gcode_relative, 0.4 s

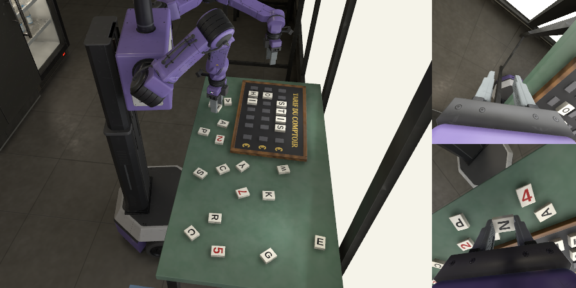R 304 -11 875, 0 0 -100, 46 89 0, 42. L 588 324 883, 0 0 -100, 20 -98 0, 41. Base. Camera 236 -1225 1896, 4 70 -72, 100 -5 1

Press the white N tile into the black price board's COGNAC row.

T1 G91 G1 X70.7 Y1.3 Z4.8 A0.0 B-0.2 C33.7 S32.3
